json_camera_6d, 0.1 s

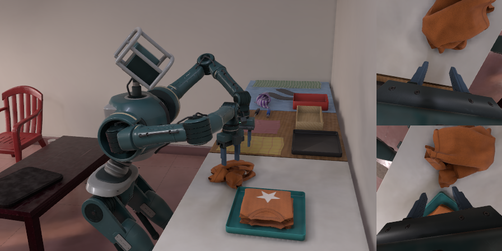R 170 138 1685, 4 95 31, 77 -22 59, 62. L 242 81 1891, 3 95 30, -96 -5 26, 53. Base. Camera 781, -3 -95 -31
{"right": {"position": [0.170, 0.138, 1.685], "rotation": [-0.632, -0.215, 0.744, 0.774, -0.220, 0.594], "gripper": 0.062}, "left": {"position": [0.242, 0.081, 1.891], "rotation": [-0.261, 0.294, -0.920, -0.965, -0.050, 0.258], "gripper": 0.053}, "base": [0.000, 0.000, 0.000]}

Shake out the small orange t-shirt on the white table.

{"right": {"position": [0.178, 0.160, 1.693], "rotation": [-0.633, -0.216, 0.743, 0.773, -0.222, 0.594], "gripper": 0.057}, "left": {"position": [0.241, 0.106, 1.888], "rotation": [-0.261, 0.295, -0.919, -0.965, -0.049, 0.258], "gripper": 0.050}, "base": [0.000, 0.000, 0.000]}
